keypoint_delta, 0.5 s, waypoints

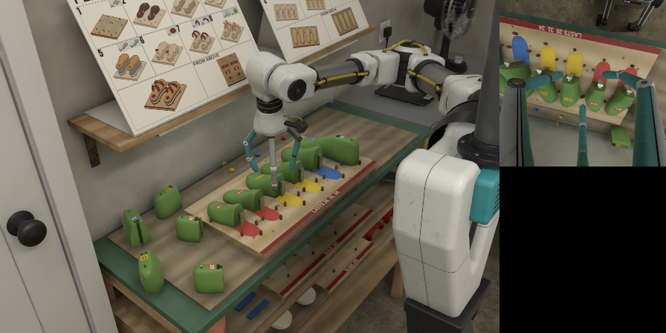R 31 659 1024, 3 99 14, -87 10 -48, 90, tips 0 -52 199, 45 26 199, -45 26 199. Base. Camera 785, -3 53 85, 100 5 0

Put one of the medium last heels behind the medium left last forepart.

R347506344509495504493499517t500499500i501501500m500500500 B500500500
